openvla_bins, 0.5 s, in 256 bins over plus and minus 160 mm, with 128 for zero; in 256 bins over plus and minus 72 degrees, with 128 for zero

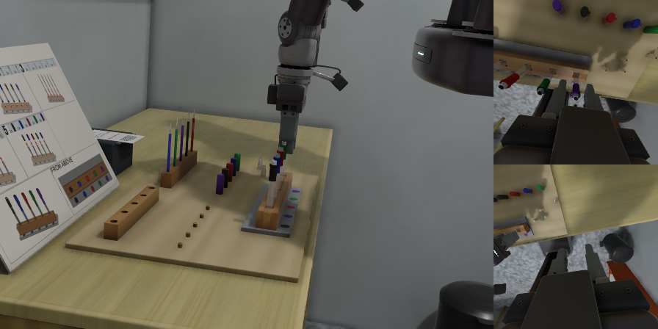R 142 -232 1373, -8 96 25, 17 -23 96, 34. L 79 -38 1202, -8 96 26, 17 -24 96, 34. Base. Camera 369, 9 -96 -25

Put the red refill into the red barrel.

122 130 127 128 128 128 93 130 103 120 128 128 128 92 128 128 128
